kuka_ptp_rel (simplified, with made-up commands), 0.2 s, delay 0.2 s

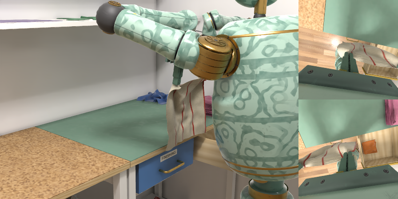R joints 107 28 -80 128 135 -118 131, 365 -69 1064, 17 3 -99, 16 -99 -1, 2. L joints 121 33 -93 135 135 -105 143, 335 104 1061, 15 3 -99, 15 -99 0, 2. Torso joints 304. Base. Camera -571 1012 1312, 74 -63 -24, -65 -76 0

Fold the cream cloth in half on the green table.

R: PTP_REL {A1 -3.59, A2 -0.17, A3 -0.54, A4 0.65, A5 -3.25, A6 -0.57, A7 0.74}
R: GRIP(4.2)
L: PTP_REL {A1 -2.87, A2 -0.14, A3 -1.47, A4 0.87, A5 -4.17, A6 0.83, A7 0.84}
L: GRIP(3.8)
SET_torso({t1 -0.8})
